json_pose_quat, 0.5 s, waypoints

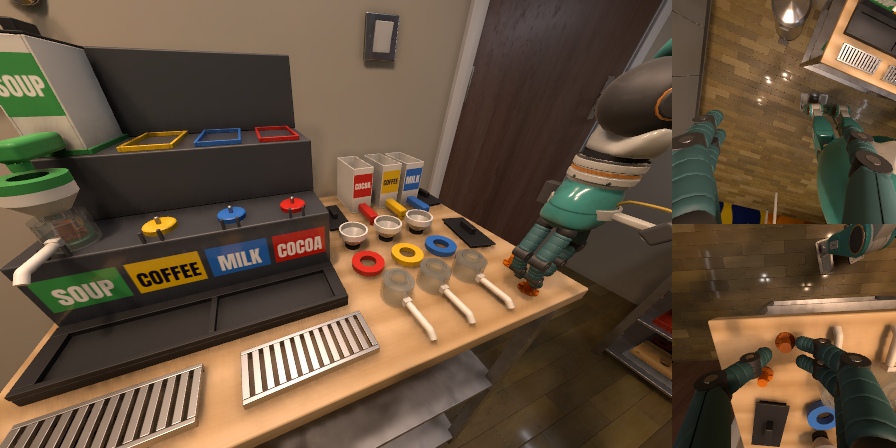R 189 -464 40, 0 1 -100, 30 95 1, 25, tips 0 -22 145, 12 21 147, -12 21 147. L 266 339 362, 0 0 -100, 0 -100 0, 126, tips 0 75 145, 12 -74 147, -12 -74 147. Base. Head -38 31. Camera 179 -55 284, 67 -52 -52, -61 -79 0
{"right": {"position": [0.189, -0.464, 0.040], "rotation": [0.001, 0.151, 0.989, 0.005], "gripper": 0.025, "thumb": [0.000, -0.022, 0.145], "index": [0.012, 0.021, 0.147], "middle": [-0.012, 0.021, 0.147]}, "left": {"position": [0.266, 0.339, 0.362], "rotation": [0.001, -1.000, 0.001, 0.000], "gripper": 0.126, "thumb": [0.000, 0.075, 0.145], "index": [0.012, -0.074, 0.147], "middle": [-0.012, -0.074, 0.147]}, "base": [0.000, 0.000, 0.000], "head": [-0.661, 0.547]}

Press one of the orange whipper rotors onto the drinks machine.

{"right": {"position": [0.189, -0.465, 0.019], "rotation": [0.001, 0.151, 0.989, 0.004], "gripper": 0.026, "thumb": [0.000, -0.022, 0.146]}, "left": {"position": [0.265, 0.339, 0.362]}}
